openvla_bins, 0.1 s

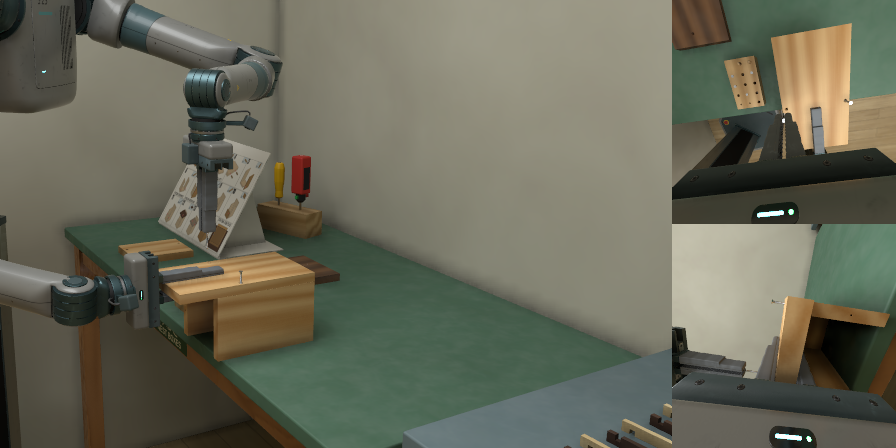R -224 101 1491, 84 -11 54, -3 97 25, 18. L -247 2 1538, -4 97 25, 54 23 -81, 6. Base. Camera 599, 3 -97 -25

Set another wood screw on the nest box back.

128 128 128 128 128 128 0 128 128 128 128 128 128 1 128 128 128
